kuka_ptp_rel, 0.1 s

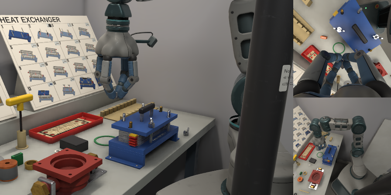R joints 35 -80 7 97 1 76 -83, 448 157 148, 1 0 -100, -61 79 0, 11, tips 0 -14 157, 15 0 156, 0 16 157, -15 0 157. Torso joints 527. Base. Camera -356 491 369, 85 -45 -26, -46 -89 5

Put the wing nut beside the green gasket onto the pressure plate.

PTP_REL {A1 0.32, A2 -2.45, A3 -1.52, A4 3.26, A5 0.06, A6 -1.62, A7 1.68}
GRIP(0.0)
